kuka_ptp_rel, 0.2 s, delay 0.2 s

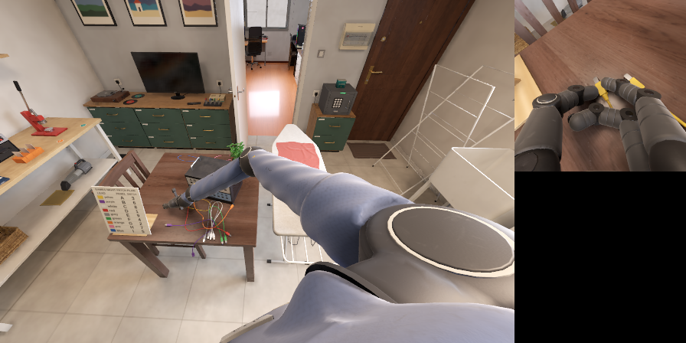R joints 67 13 -119 57 -4 -21 -144, 1031 32 761, 69 29 -67, 17 -95 -25, 0, tips 0 -14 168, 15 10 175, -15 -25 119. Torso joints 912. Base. Camera 128 -48 1732, 61 -39 -69, -54 -84 0

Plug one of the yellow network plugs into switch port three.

; hold
